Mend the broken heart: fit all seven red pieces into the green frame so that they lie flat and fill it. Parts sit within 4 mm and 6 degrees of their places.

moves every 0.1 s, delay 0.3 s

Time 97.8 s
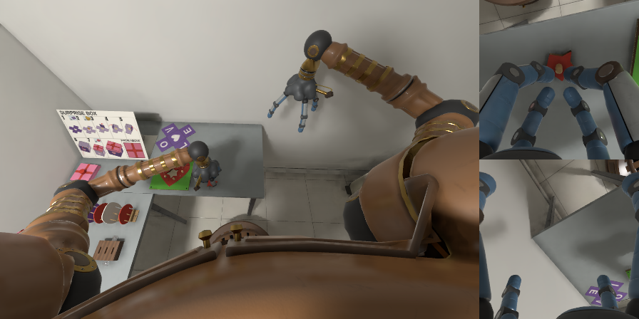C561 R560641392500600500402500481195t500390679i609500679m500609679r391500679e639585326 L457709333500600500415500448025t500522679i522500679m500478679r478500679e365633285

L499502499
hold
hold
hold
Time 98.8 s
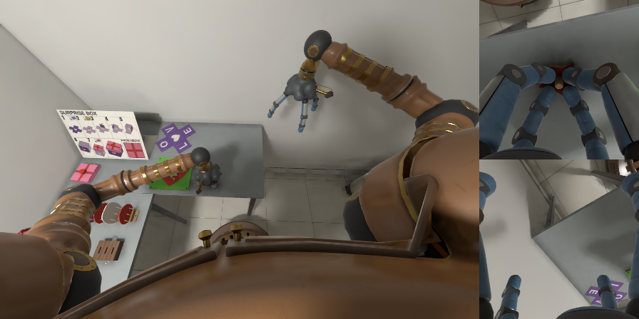C561 R560641392500600500402500481195t500390679i609500679m500609679r391500679e639585326 L457716333500600500415500448017t500518679i519500679m500482679r482500679e365634284

Lt500495500i494500500m500507499r507500499
L500500499t500498499i497500499m500504498r504500498
Lt500495497i493500496m500508495r508500495
Lt500494496i491500494m500510494r509500494
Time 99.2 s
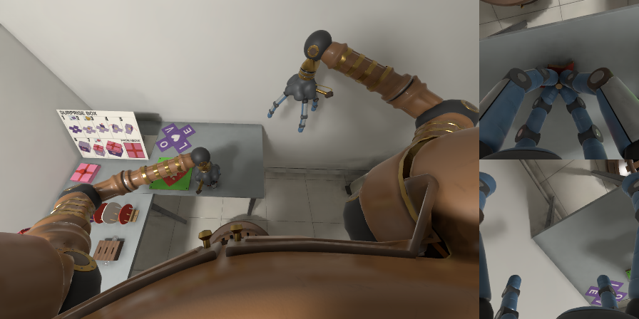C561 R560641392500600500402500481195t500390679i609500679m500609679r391500679e639585326 L457716333500600500415500448008t500514680i515500680m500486681r486500680e365634284

L499499499m500509494
L499493499i492500495m500509495
L499485499t500495497
L500474499
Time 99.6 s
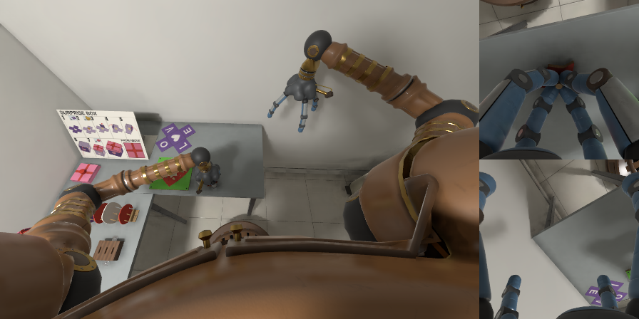C561 R560641392500600500402500481195t500390679i609500679m500609679r391500679e639585326 L457716333500600500415500448007t500514679i514500679m500487680r487500679e365634284

L499468499
L500478499
hold
hold
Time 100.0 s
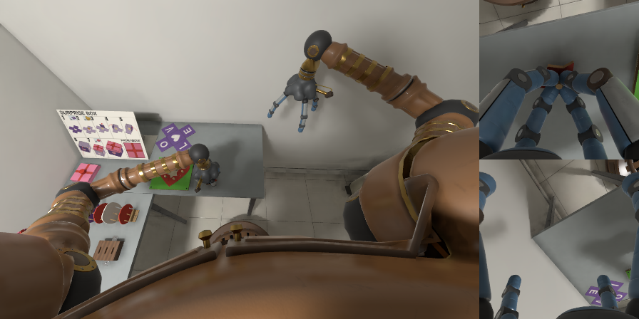C561 R560641392500600500402500481195t500390679i609500679m500609679r391500679e639585326 L457704333500600501415501448007t500514679i514500679m500487679r487500679e364632285

hold
hold
L499499498
L495498499500495500500
L489498502500486500500e497503492
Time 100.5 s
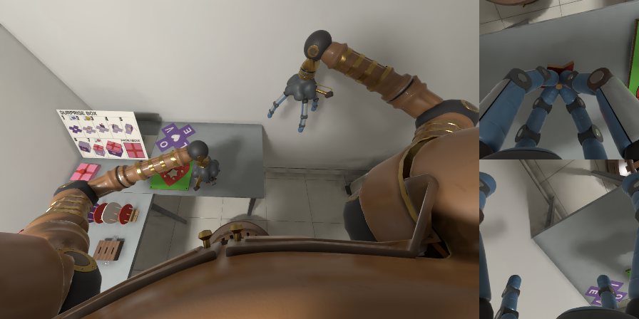C561 R560641392500600500402500481195t500390679i609500679m500609679r391500679e639585326 L457704333500600500415500448007t500514679i514500679m500487679r487500679e364631286

L483497503500476500500
L477495504500468500500
L473495506500462500500
L469495507500457500500
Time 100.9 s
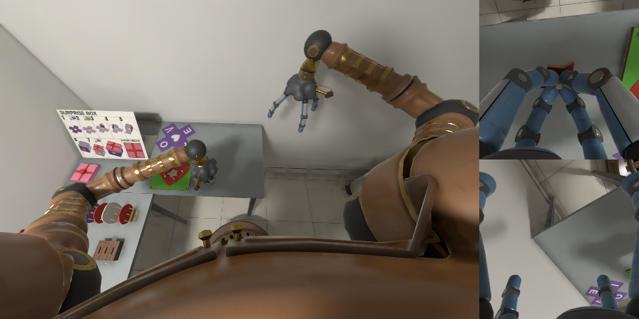C561 R560641392500600500402500481195t500390679i609500679m500609679r391500679e639585326 L453703334500600500427500431007t500514679i514500679m500487679r487500679e362633281

L467496507500453501500
L466497507500452501500
L466498508500452501500e512520474
L466499508500452501500e514519477
